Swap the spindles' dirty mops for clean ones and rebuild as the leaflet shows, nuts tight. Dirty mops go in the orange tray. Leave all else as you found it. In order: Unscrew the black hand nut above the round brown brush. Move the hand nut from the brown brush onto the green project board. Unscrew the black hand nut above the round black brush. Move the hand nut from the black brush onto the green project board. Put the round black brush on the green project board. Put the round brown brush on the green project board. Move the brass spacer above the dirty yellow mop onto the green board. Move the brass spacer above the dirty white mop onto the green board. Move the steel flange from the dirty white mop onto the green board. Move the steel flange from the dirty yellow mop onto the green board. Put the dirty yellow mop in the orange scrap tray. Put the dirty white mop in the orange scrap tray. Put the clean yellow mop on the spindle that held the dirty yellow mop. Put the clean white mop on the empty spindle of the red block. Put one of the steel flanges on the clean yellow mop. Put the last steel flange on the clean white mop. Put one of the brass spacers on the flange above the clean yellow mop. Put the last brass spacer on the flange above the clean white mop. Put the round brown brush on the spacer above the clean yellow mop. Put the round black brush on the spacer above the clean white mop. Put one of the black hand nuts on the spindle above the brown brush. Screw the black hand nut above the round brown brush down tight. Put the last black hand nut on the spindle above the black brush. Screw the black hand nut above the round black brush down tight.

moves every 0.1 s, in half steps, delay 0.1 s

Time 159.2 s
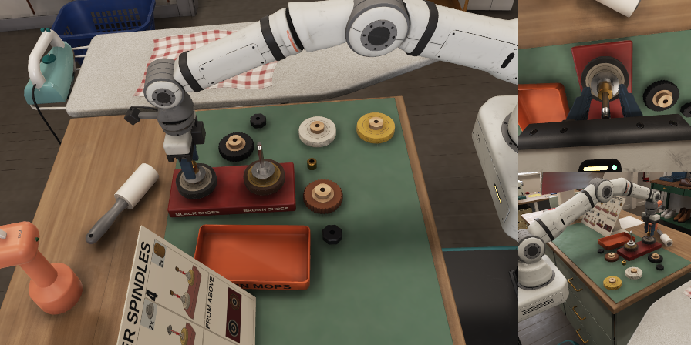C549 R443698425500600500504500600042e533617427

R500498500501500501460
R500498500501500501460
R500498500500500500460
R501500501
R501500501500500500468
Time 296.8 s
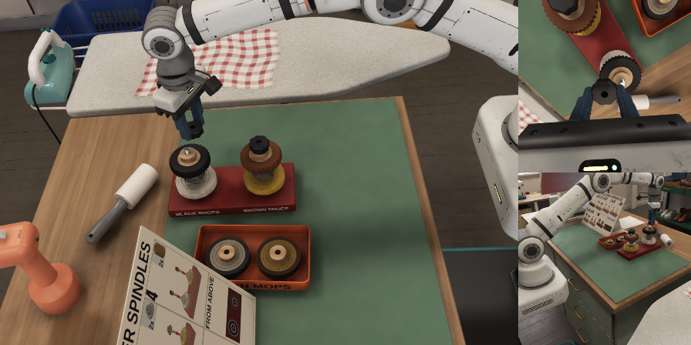C549 R446677430500600500456500410036e538607430

R489506485499474501500
hold
R500500500
hold
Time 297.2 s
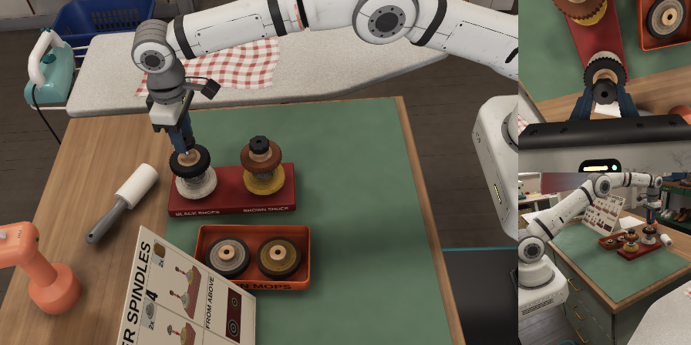C549 R443679425500600500480500402036e536612428

hold
R499506499
R499516499
R499522499
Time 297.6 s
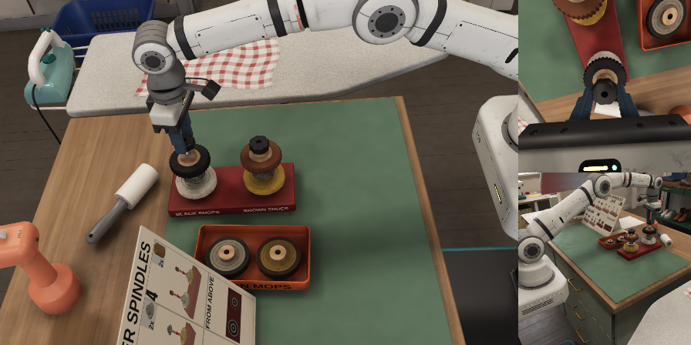C549 R443680425500600500479500402036e536612428

R500522500
hold
R500506500
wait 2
R500506500500550500500
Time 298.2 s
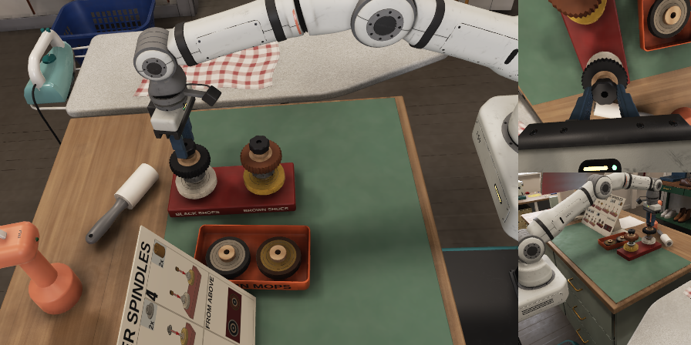C549 R443683425500600500479500402036e535613428

R501506501500600500500
R501506501500622500500
R501506501500624500500
R503506500500626500500
